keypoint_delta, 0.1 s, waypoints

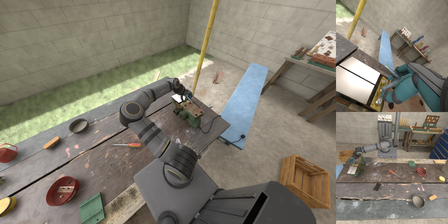R 128 584 584, 3 100 4, 93 -4 36, 30, tips 13 18 104, 20 61 105, 5 61 105. Base. Head -38 52. Camera 1559, 0 78 62, 100 0 0

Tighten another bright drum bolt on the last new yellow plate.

R500482500485502495515500506t500490500i500510500m500509500 B501500500 E500500
